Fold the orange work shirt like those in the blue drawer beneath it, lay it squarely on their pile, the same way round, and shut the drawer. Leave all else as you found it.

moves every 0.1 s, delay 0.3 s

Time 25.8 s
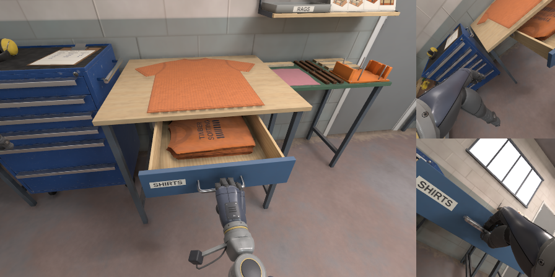C538 R512625336490558581491418557000t515542623i519555625m505553625r487559621l472558610e585633237 L391572314500600500512500401096t515512623i521394624m504394625r487393622l472396602e375571232 E493539

R503498478
R503498478
R503498478e513492504
R503498479
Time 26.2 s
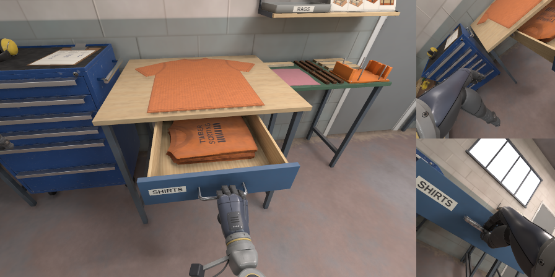C538 R513625330490558581491418557000t515542623i519555625m505553625r487559621l472558610e590631237 L391572314500600500512500401096t515512623i521394624m504394625r487393622l472396602e375571232 E493539

R503498481
R503498482
R502498484
R502498488
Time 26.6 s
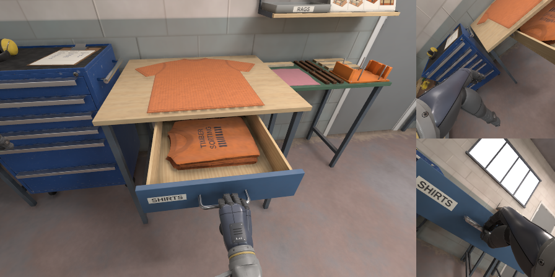C538 R513626323490558581491418557000t515542623i519555625m505553625r487559621l472558610e594628238 L391572314500600500512500401096t515512623i521394624m504394625r487393622l472396602e375571232 E493539

hold
hold
hold
R500498501
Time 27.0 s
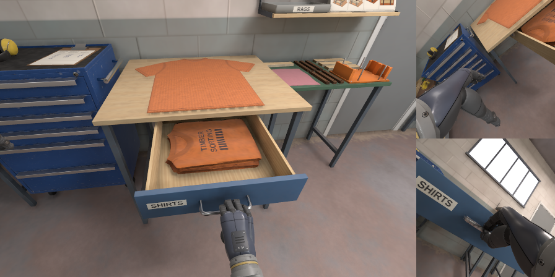C538 R514626319490558581491418557000t515542623i519555625m505553625r487559621l472558610e597626238 L391572314500600500512500401096t515512623i521394624m504394625r487393622l472396602e375571232 E493539

R499498508
R499499514t505532483i501481492l501497499
R498498519t505532483i501485493
R498496522i501484492r500499500
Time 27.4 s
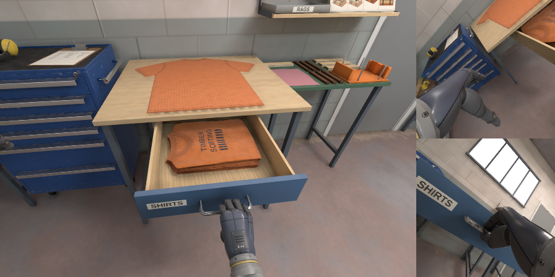C538 R514626320490558581491418557000t515542623i519553625m505551624r488557621l472557610e596627238 L391572314500600500512500401096t515512623i521394624m504394625r487393622l472396602e375571232 E493539

R499494523
R499493525
R498493527r500499500
R498493528e477511503
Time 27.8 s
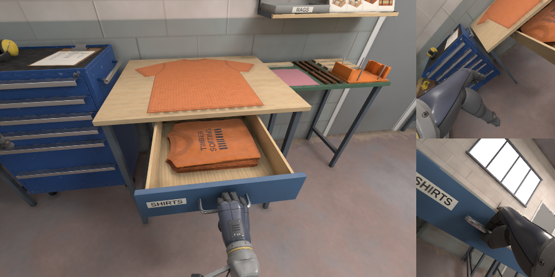C538 R512627328489558581492418557000t514541623i518550624m505547622r488555620l473554609e592629238 L391571314500600500512500401096t515512623i521394624m504394625r487393622l472396602e375571233 E493539

R498493529e475511504
R498493529r500499500
R498493529
R498493530
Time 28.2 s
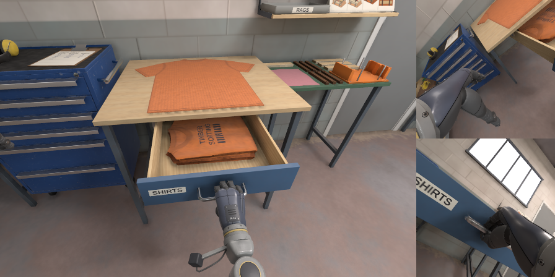C538 R511627338489557581492418557000t515541623i520549624m505547622r488554620l473554609e585633238 L391571314500600500512500401096t515512623i521394624m504394625r487393622l472396602e375571233 E493539

R498493530r500499500
R498493530
R498493530
R498493530r500499500
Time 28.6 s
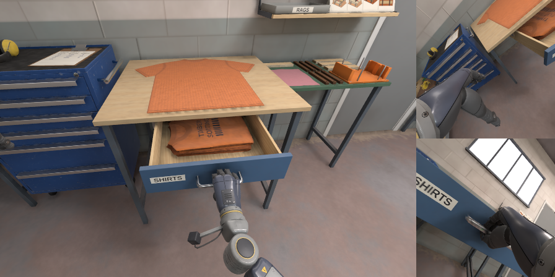C538 R509627350489557581492418557000t515541623i520549624m505546622r488553620l473554609e573637239 L391572314500600500512500401096t515512623i521394624m504394625r487393622l472396602e375571233 E493539

R498493530
R498494530r500499500
R497494530r500499500
R497494530
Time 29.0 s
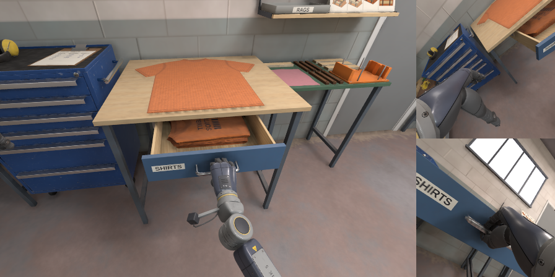C538 R508627362489557581492418557000t515541623i520549624m505546622r488552620l473554609e557640241 L391572314500600500512500401096t515512623i521394624m504394625r487393622l472396602e375571233 E493539

R497493529r500499500
R497493529
R497493529r500499500
R498493528r500499500
